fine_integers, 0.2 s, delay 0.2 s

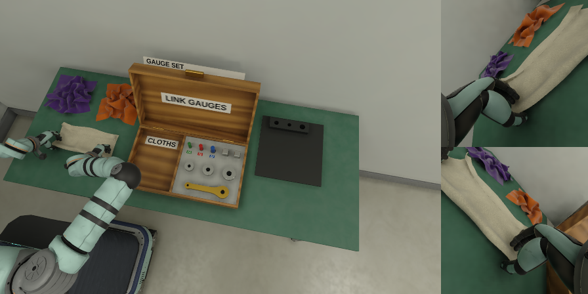R 473 -70 14, 0 0 -100, 100 0 0, 31, tips 13 18 104, 18 61 105, 4 61 105. L 490 169 13, 0 0 -100, -100 0 0, 29, tips 13 -19 105, 18 -61 105, 3 -61 105. Base. Camera 200 -653 1107, 35 7 -93, 19 -98 0
47328,-6985,1379,22194,22234,65,3090,1265,1754,10439,1754,6132,10505,353,6075,10533,48967,16917,1347,-22197,22225,0,2939,1263,-1875,10457,1802,-6078,10541,332,-6069,10522,0,0,0

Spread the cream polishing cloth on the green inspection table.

47741,-6964,1372,22194,22241,69,1874,1272,2358,10443,1752,5493,10507,354,5269,10533,49359,16960,1333,-22201,22227,-2,1608,1270,-2547,10462,1802,-5276,10544,334,-5262,10519,2,18,0
